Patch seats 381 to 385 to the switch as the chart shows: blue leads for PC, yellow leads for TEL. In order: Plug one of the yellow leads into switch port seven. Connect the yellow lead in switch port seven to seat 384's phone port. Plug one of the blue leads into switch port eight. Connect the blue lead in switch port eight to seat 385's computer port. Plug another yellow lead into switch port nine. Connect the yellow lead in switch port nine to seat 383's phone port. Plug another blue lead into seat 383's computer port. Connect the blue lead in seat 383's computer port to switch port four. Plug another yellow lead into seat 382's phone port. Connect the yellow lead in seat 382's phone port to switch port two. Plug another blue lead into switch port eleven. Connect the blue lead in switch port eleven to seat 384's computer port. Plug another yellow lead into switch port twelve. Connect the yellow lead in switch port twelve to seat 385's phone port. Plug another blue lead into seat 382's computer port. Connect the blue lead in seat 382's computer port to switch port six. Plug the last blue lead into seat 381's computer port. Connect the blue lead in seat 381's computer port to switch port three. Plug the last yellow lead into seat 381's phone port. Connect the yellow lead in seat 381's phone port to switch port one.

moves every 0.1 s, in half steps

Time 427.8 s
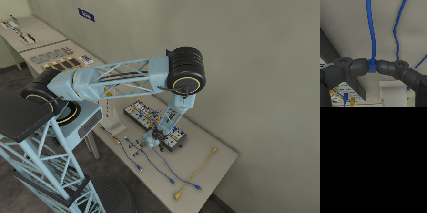C543 R497743419474592529420497441008t500482657i530614666m500513659r470612667e527571366

R510438487467494458500t500514493i500492505m500478486r500495503
R524446498466498455500t500515492i500492505m500476485r500493504e460410625
R536456510468504456500i500493504r500492505e458430644
R545464522470510457500i500492504r500492505e459452641
R550466522471512458500i500493504r500493504
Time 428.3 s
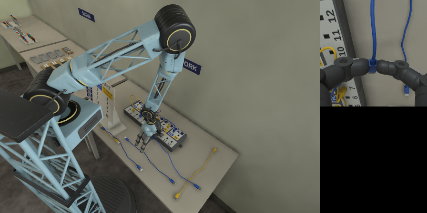C543 R506731420512599503420511442008t500482657i530602673m500513659r470602673e517551394

R551466520473512459500i500493503r500496502
R550464522476512463500i500494503
R548464521475512467500
R551468520473510470500i500497501r500498501e450494605
R552476521470506476500e453508600
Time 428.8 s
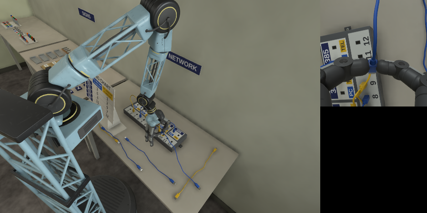C543 R520722424539590479419522445008t500482657i530595676m500513659r470599675e505545423

R550486525465502477500e454524610
R549490527460496477500
R541494529455494478500
R531496527449492480500
R516506528446494485500
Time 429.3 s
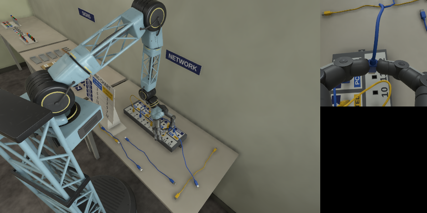C543 R531720430555568451426513434008t500482657i530594676m500513659r470598676e494555450

R504520528445496487500
R498552520459498490500
R494584510480498495500
R496590502
R500574500
